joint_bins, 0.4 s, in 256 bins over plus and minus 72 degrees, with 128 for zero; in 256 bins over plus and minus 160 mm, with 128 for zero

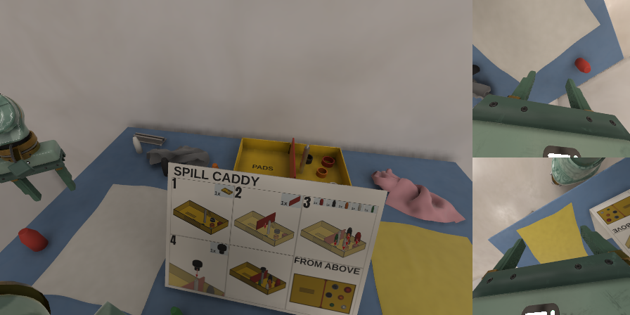R joints 94 78 -79 140 -123 119 -158, 305 -300 231, 0 0 -100, 0 100 0, 110. L joints 87 113 -90 111 120 -98 82, 243 581 164, -1 1 -100, -80 60 1, 61. Torso joints 371. Base. Head 26 41. Camera 130 37 565, 68 33 -66, 43 -90 0

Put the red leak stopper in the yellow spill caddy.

128 128 128 128 128 128 128 255 131 145 119 127 123 134 103 140 129 128 128 128 128 128
